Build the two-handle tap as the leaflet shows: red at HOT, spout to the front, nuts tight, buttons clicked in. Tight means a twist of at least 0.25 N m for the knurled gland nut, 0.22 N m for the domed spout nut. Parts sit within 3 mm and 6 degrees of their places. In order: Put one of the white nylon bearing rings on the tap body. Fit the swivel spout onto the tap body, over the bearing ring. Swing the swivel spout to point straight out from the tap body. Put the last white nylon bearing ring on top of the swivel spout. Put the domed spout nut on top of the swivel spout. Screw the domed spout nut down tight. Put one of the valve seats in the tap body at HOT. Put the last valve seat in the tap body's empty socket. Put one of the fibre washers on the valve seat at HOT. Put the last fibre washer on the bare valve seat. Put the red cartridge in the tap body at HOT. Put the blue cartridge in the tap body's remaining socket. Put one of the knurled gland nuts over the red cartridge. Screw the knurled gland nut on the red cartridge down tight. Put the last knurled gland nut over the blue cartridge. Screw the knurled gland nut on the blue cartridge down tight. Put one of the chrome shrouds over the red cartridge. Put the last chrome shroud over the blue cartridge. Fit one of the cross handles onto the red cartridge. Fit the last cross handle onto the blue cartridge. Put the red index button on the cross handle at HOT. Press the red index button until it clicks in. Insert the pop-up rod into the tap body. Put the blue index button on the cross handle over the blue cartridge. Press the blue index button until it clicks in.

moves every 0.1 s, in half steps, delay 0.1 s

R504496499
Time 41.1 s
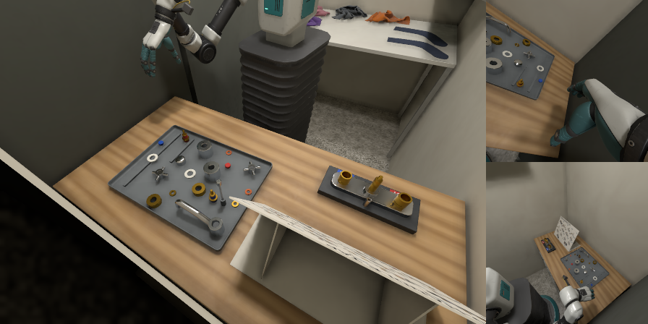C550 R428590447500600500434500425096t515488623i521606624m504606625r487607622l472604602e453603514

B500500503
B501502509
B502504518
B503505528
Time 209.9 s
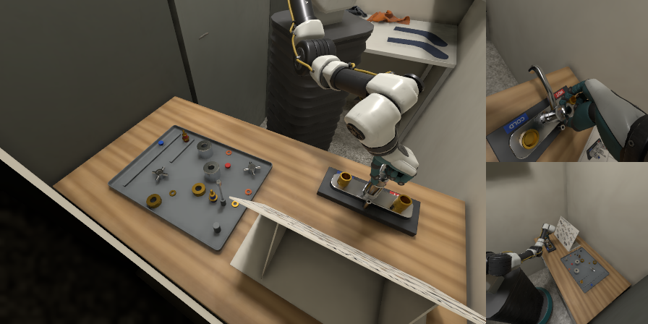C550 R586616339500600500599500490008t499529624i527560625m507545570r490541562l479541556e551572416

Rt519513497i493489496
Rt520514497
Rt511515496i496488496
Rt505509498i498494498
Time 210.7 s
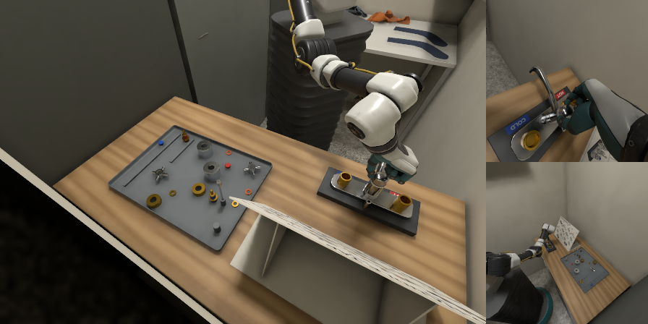C550 R586616339500600500599500490020t516523624i515570625m507545570r490541562l478541557e551572416

hold
hold
hold
Rt500501500m500499503r500500502l500500501
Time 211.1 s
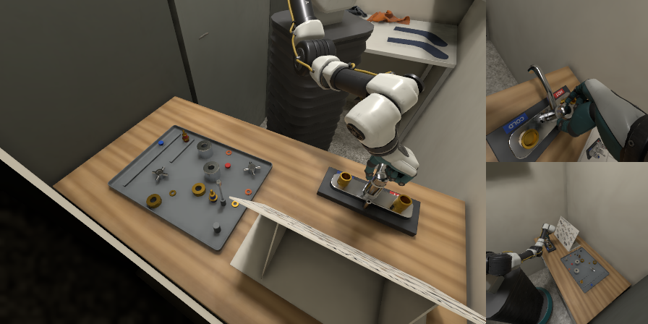C550 R586616339500600500599500489023t515520624i515572625m507545570r490541562l478541557e551573416

Ri500501501m499499505r500499503l500500502
Rt500502501i500500501r500499503l501498503
Rt500504501i501497501
Ri500495500
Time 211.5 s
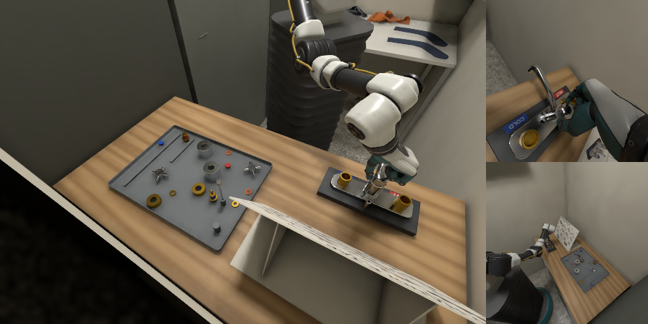C550 R586616339500600500599500489022t515521624i515573625m506543574r490540565l478540559e551573416

Rt500505500i500494500
Rt500501500i500494500
Rt500503499i500497499
Rt501513497i502487497m500500498r500500499l500501498
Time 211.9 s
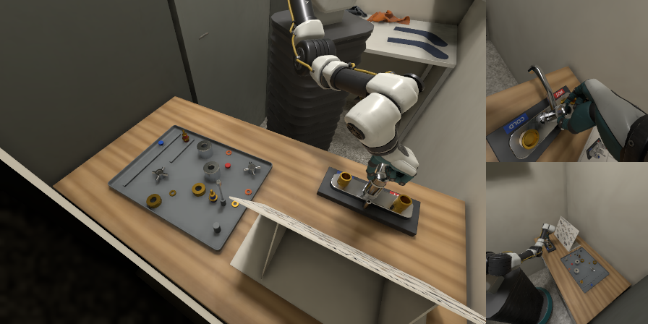C550 R586616339500600500599500489017t515524625i515569626m506543574r491540566l479539560e551573416

Rt502524493i503478493m500500497r500500497l500500497
Rt502530490i504472490m500500497
Ri504473489m500500497r500500497l501500497
Rt502531489i505471488m500500497r500500497
Ri505470488m500500497l501501498
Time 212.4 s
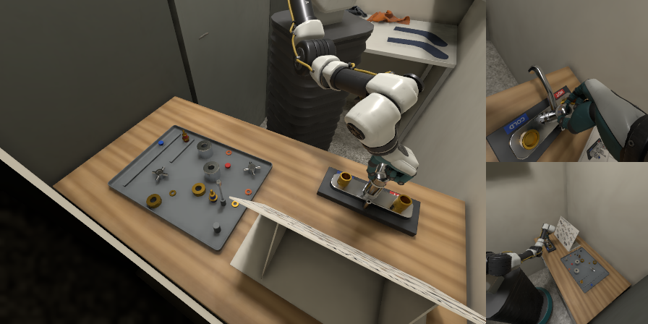C550 R586616339500600500599500489014t516526624i515567625m506544571r491540563l479539557e551573417

Rt502531488m500500497r499500497l500500498
R501496504500506500500i501470487m500500497l500500498
R501496504500514500500m500500497r500501497l500500498
R501496504498520501500m500500497r500501498l500501498
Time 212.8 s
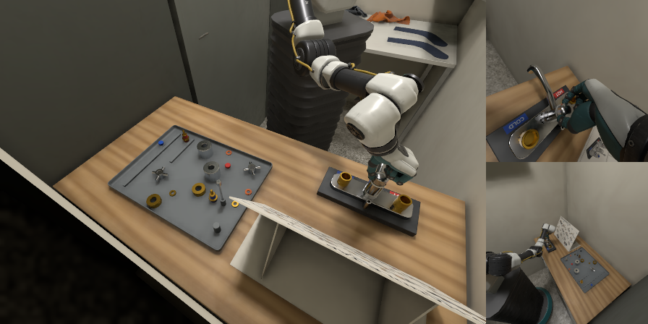C550 R586616339500600500599500488013t517527624i520566626m506544567r490540559l479539554e550573417

R499494498498524501500t501529489m500500497
R501494496498524501500
R498494494498524501500t503529489m500501499r500501499l500501499
R498494494498522501500
